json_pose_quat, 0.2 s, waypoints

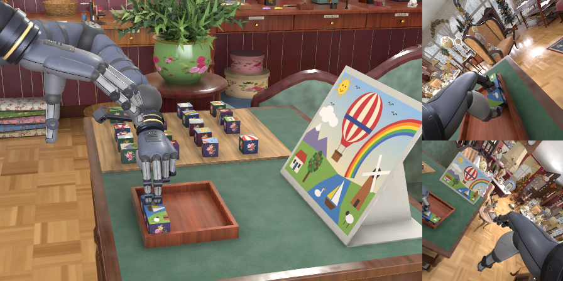R 444 -195 313, 20 6 -98, 93 32 21, 96, tips 15 -12 123, 21 106 124, 4 106 125, -13 107 122, -28 104 102. L 460 125 52, 10 -28 -95, -32 90 -30, 38, tips 15 -18 125, 24 -71 126, 7 -72 126, -10 -42 56, -22 -42 51. Camera 670 -951 578, -8 93 -35, 100 9 2
{"right": {"position": [0.444, -0.195, 0.313], "rotation": [0.062, 0.578, 0.810, 0.083], "gripper": 0.096, "thumb": [0.015, -0.012, 0.123], "index": [0.021, 0.106, 0.124], "middle": [0.004, 0.106, 0.125], "ring": [-0.013, 0.107, 0.122], "little": [-0.028, 0.104, 0.102]}, "left": {"position": [0.460, 0.125, 0.052], "rotation": [0.024, -0.168, 0.974, -0.150], "gripper": 0.038, "thumb": [0.015, -0.018, 0.125], "index": [0.024, -0.071, 0.126], "middle": [0.007, -0.072, 0.126], "ring": [-0.010, -0.042, 0.056], "little": [-0.022, -0.042, 0.051]}}

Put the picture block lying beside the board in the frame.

{"left": {"position": [0.460, 0.125, 0.056], "gripper": 0.044, "thumb": [0.015, -0.015, 0.125], "index": [0.024, -0.075, 0.126], "middle": [0.007, -0.075, 0.126], "little": [-0.021, -0.041, 0.051]}}
